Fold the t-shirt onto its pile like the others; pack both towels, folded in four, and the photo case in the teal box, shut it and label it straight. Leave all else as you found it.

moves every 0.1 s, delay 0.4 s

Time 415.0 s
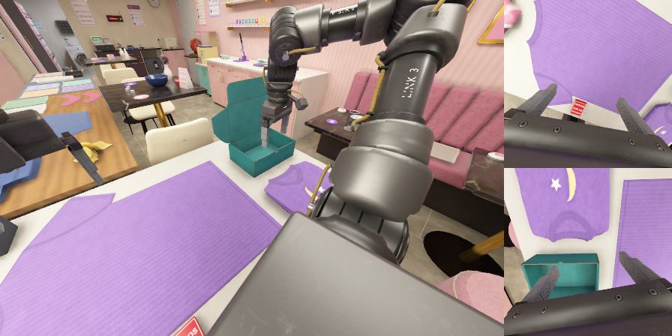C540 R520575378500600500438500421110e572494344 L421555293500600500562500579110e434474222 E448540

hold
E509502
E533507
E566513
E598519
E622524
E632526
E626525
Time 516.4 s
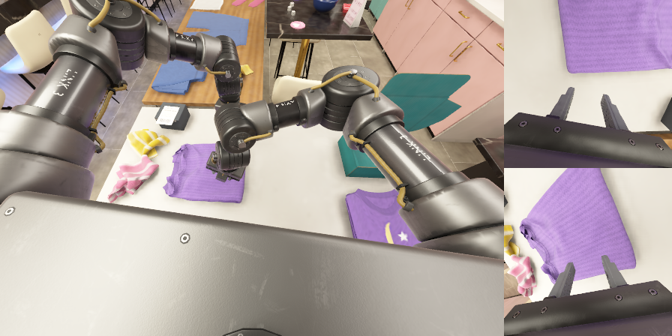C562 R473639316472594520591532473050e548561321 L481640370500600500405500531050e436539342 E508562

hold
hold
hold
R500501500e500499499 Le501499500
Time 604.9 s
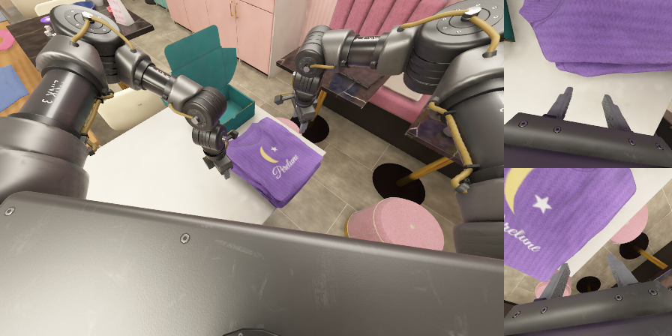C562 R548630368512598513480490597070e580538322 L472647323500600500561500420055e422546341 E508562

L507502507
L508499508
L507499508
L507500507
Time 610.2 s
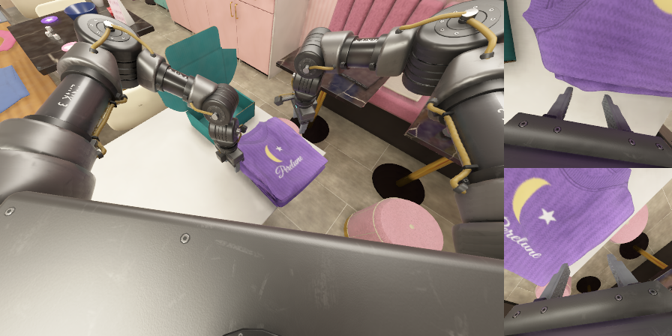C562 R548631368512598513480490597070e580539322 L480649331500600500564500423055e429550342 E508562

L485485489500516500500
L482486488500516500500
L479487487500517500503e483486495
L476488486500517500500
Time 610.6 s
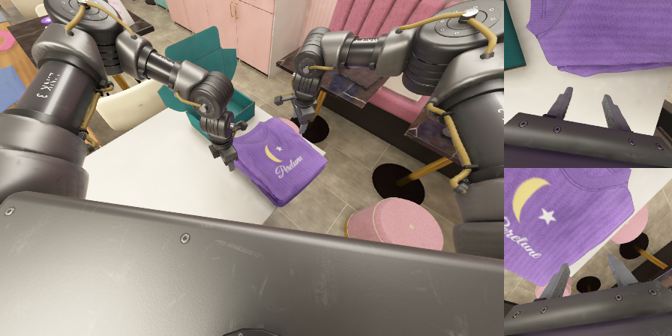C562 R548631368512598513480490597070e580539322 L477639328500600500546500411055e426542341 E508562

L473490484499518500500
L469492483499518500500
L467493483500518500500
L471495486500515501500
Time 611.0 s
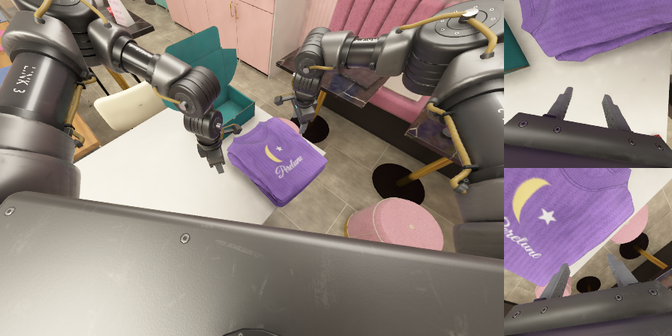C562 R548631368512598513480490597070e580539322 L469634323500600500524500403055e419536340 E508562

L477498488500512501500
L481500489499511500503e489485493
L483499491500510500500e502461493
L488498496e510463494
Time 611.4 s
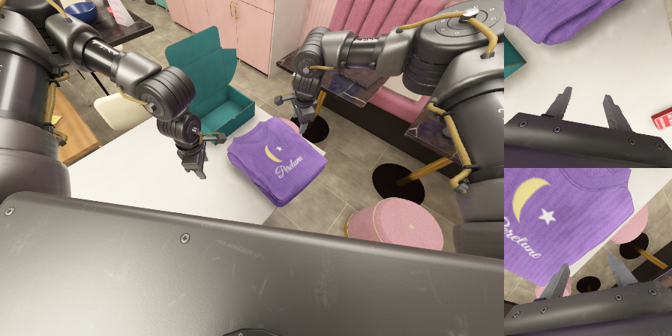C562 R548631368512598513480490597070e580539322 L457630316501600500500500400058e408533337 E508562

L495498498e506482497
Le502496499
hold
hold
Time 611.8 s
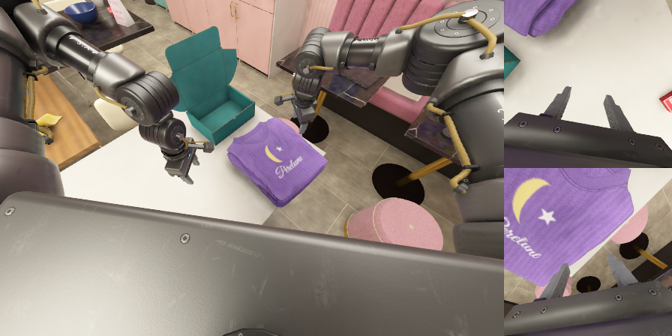C562 R548631368512598513480490597070e580539322 L449630313500600500485500401061e404527334 E508562

hold
hold
hold
R500501502501499500490
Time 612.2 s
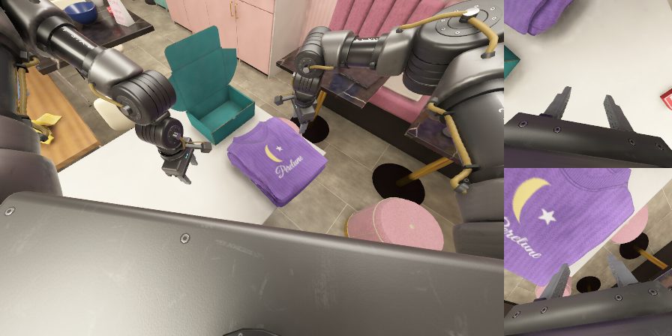C562 R548631368512598513480490597070e580539322 L449629313500600500485500401061e405522333 E508562

R499506512504496499500
R498511523508493498480
R497514529510491497500
R497514530511491497487
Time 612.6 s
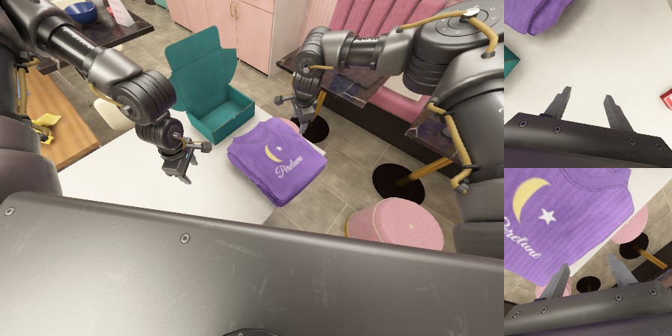C562 R548631369512598513480490597070e580539322 L449629313500600500485500401061e405522333 E508562

R496514531511490496500
R497514531512490496490
R497513531512490495500
R497513529511491495500
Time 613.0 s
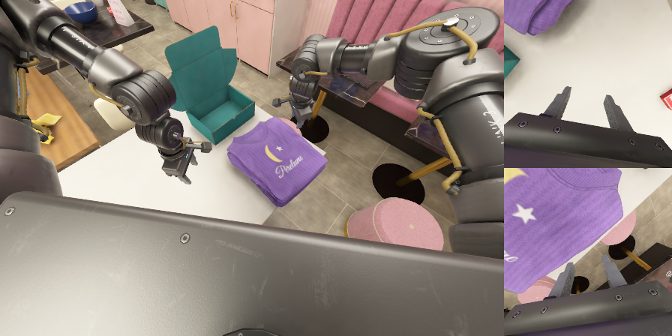C562 R547635377513596524470481593043e577541322 L449629313500600500485500401061e405522333 E508562

R497515519507494496500
R497516508503496497500
R498518502500497498500
R498518501499497498496
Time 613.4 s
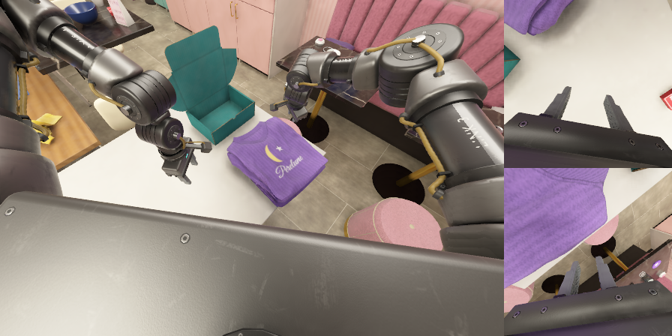C562 R546641390515590540457469585030e573547323 L449629313500600500485500401061e405522333 E508562

R498518501499498498500
R498517501500498498495
R498517501500497498500
R498516500499497498500
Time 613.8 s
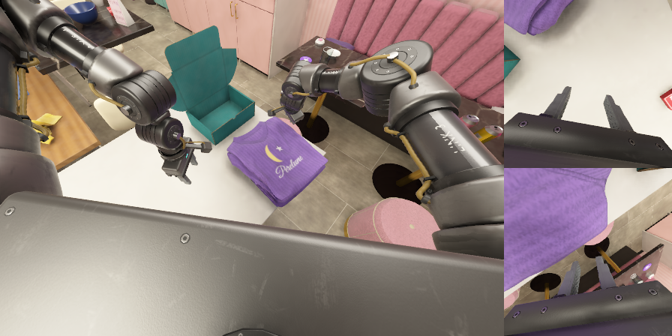C562 R545647394516588544450469581030e568552323 L449629313500600500485500401061e405522333 E508562

R495510497
R493504494498500500500
R492500493498500500500
R492499493498500500500
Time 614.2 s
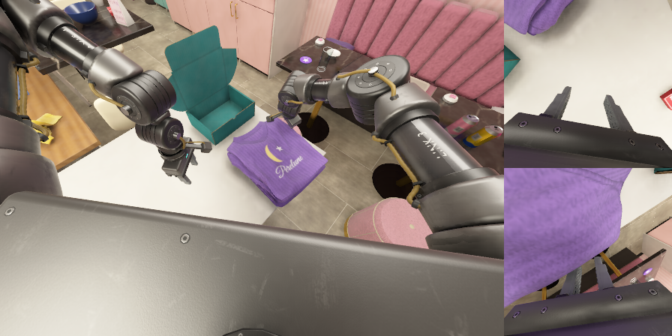C562 R544655394517588544446471579025e564558323 L449629313500600500485500401061e405522333 E508562

R492500493498500501500
R492500493498500501500
R492500493498500501500
R491499492498500500500
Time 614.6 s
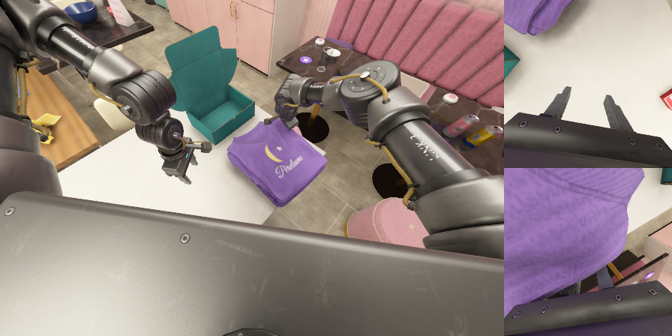C562 R541657392517589542446473580025e561560323 L449629313500600500485500401061e405522333 E508562

R491500492498500500500
R491500492497500501500
R492500492
R492500493498500501500
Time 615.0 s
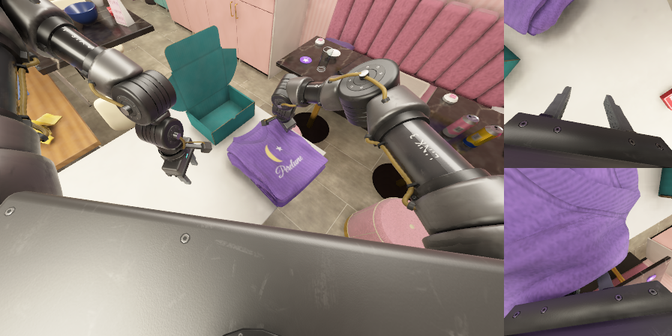C562 R538656389516590540446475580025e560560323 L449629313500600500485500401061e405522333 E508562

R491500492498500500500
R492500493498500500500
R495500495
R498500498
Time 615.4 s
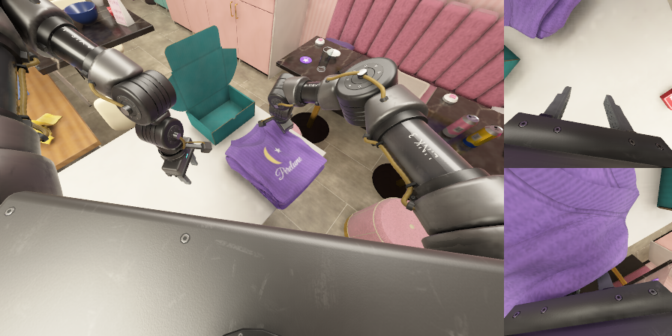C562 R535656386515592537446477581025e559559323 L449630313500600500485500401061e405522333 E508562

hold
hold
hold
hold
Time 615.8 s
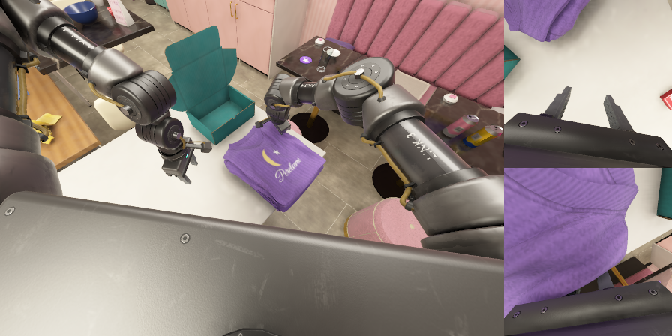C562 R532656384515592535446478581025e557559323 L449630313500600500485500401061e405522333 E508562

R503499502
R505499504
R507498505
R507496505
R507492504500501501500
R507487503499502501506
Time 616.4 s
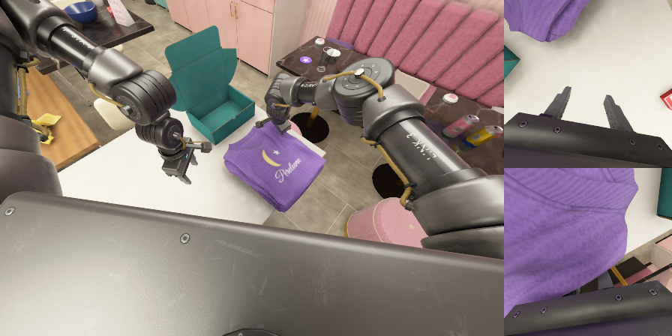C562 R533656385515593535446478581025e557559323 L449629313500600500485500401061e405522333 E508562

R507481502499503501500
R507476502499504502509
R506475500499504503500
R506476498499505503504
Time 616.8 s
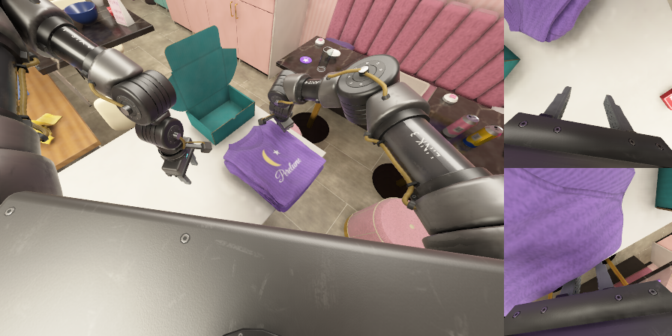C562 R535654386515593534447478582025e559558323 L449629313500600500485500401061e405522333 E508562

R505479496498506503500
R504481494498507503505
R503483490497508504500
R503484488497509504505
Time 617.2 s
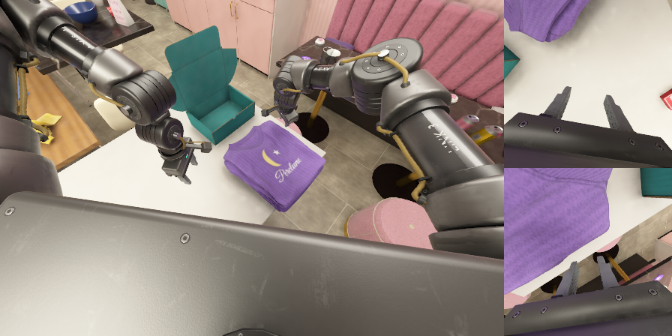C562 R538645387514594532452478585039e563552323 L449629313500600500485500401061e405522333 E508562

R503485485496511505500
R502486482496512506505
R502486479495513506500
R501487477495514506506
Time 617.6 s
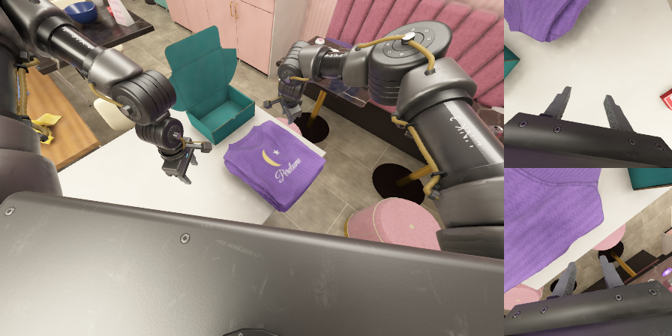C562 R539638384512595528462478590049e567546323 L449630313500600500485500401061e405522333 E508562

R500488475494516506500
R500489475494516505500
R500493483495510503500e508492498
hold
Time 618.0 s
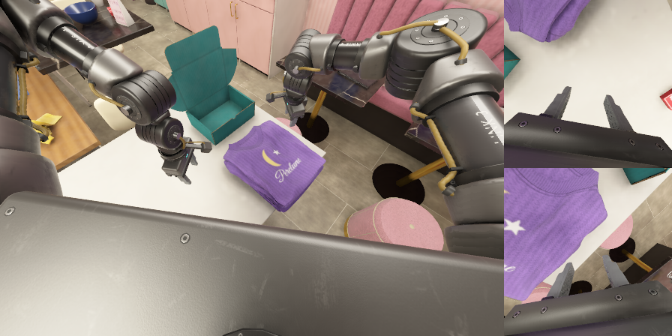C562 R540632376509597521479481596059e574542323 L449629313500600500485500401061e405522333 E508562

hold
R500501500500500500500
hold
hold
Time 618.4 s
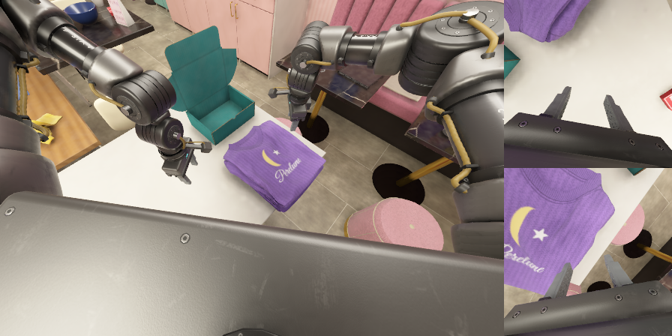C562 R540628368506599513497487599060e579539322 L449630313500600500485500401061e405522333 E508562

B500500502
B500500509
B500500519
B500500530
R497500500 Le503494500 B500500539
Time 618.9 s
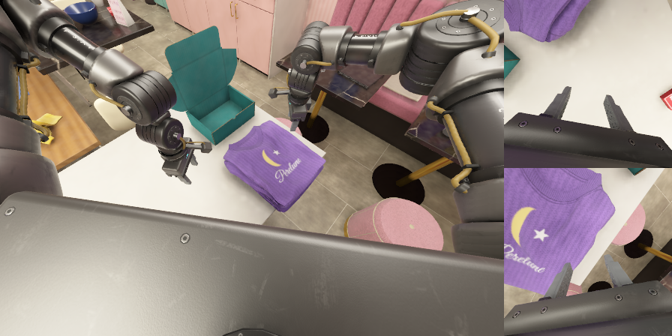C562 R540629368506599513498487599060e579539322 L449630313500600500485500401061e405522333 E508562

L498500499 B500500548
Le504493499 B500500555
B500500562
R499499500 Le503495500 B500500568
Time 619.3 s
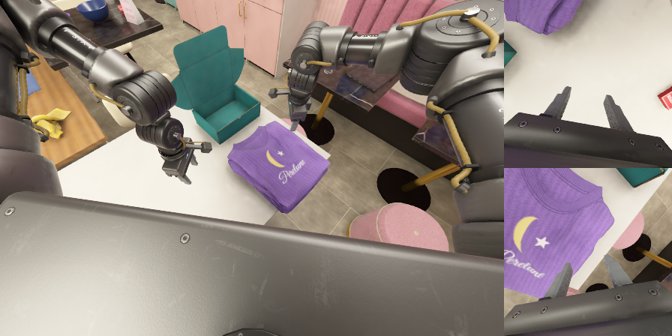C562 R540629368506599513498487599060e579539322 L449630313500600500485500401061e405522333 E508562

B500500574
B500500577
Le501497500 B500500579
B500500581
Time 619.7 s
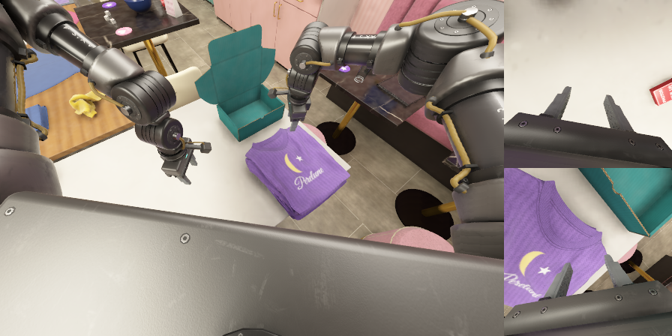C562 R540629368506599513498487599060e578539322 L448630312500600500485500401061e406520333 E508562

B500500580
B500500579
B500500576
B500500572
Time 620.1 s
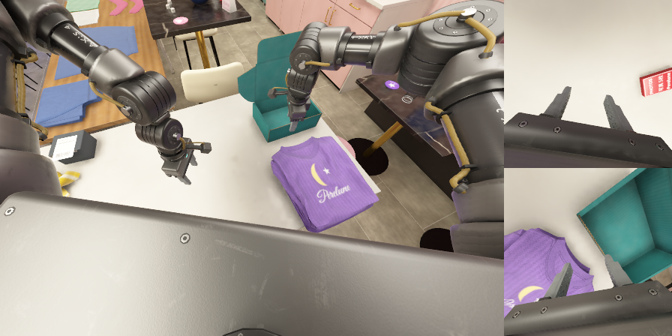C562 R540629368506599513498487599060e578539322 L448630312500600500485500401061e407519333 E508562

B500500567
B500500561
B500500553
Le498503500 B500500546
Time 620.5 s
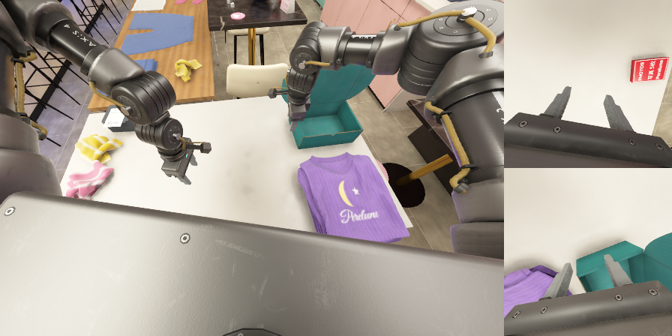C562 R540629368506599513497487599060e578539322 L448630312500600500485500401061e408519333 E508562

L501500500 B500500537
R502500500 Le496505501 B500500527
B500500517
R503500499 L502500500e493510501 B500500508
